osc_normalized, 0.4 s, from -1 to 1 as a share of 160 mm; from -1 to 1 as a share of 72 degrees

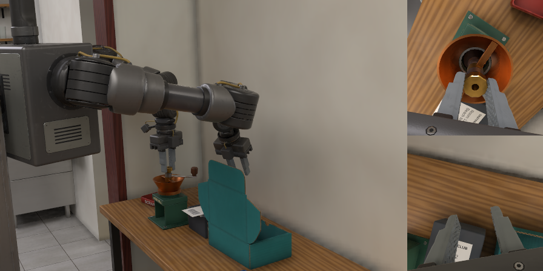R 670 -133 199, 42 9 -91, 20 -98 0, 40. L 557 97 192, 0 0 -100, 100 6 0, 27. Base. Camera -558 -1293 664, 67 72 -20, 73 -68 -4

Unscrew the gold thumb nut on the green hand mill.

[0.000, 0.000, 0.000, 0.000, 0.000, 0.000, 0.27, 0.002, 0.000, 0.001, 0.000, 0.000, 0.665, 1.00, 0.000, 0.000, 0.000]
